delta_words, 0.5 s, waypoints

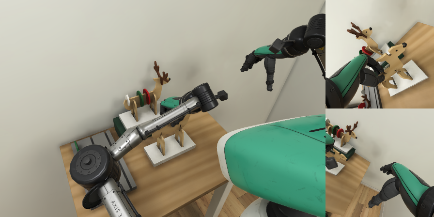R 315 411 594, 0 100 0, -43 0 90, 96, tips 15 -12 123, 21 106 124, 4 106 125, -13 107 122, -28 104 102. L 43 569 538, -20 98 -6, 49 5 -87, 2, tips 16 -37 124, 23 -55 126, 6 -55 125, -10 -42 58, -22 -41 52. Base. Camera 730, 1 68 73, 100 -2 0

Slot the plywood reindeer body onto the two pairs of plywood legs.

R right 0 L down 13 close 2t502493498i499504499m500503499r500500500l500500500
